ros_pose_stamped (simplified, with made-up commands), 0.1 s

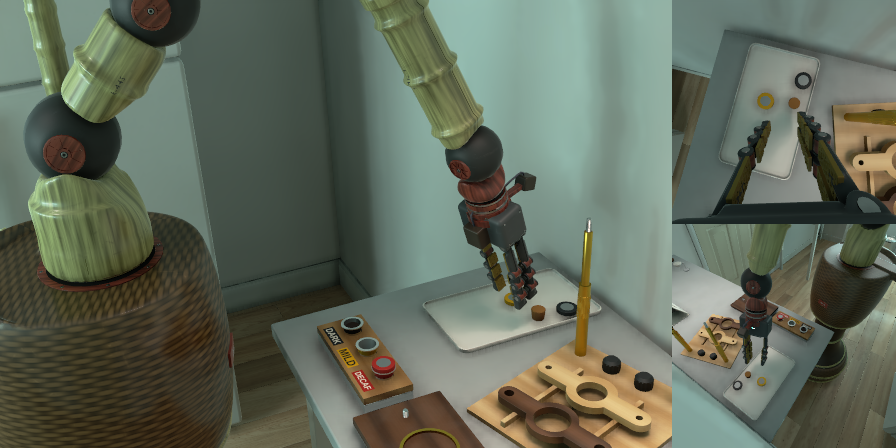R 663 66 840, 25 19 -95, 56 -83 -1, 44. Camera 366 -1098 1584, 2 89 -46, 100 -6 -8
pose: {position: {x: 0.6626, y: 0.0661, z: 0.8400}, orientation: {x: -0.944, y: -0.291, z: -0.150, w: 0.052}}
gripper: {position: 0.0436}

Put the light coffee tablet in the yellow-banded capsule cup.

pose: {position: {x: 0.6932, y: 0.0678, z: 0.8341}, orientation: {x: -0.942, y: -0.287, z: -0.163, w: 0.054}}
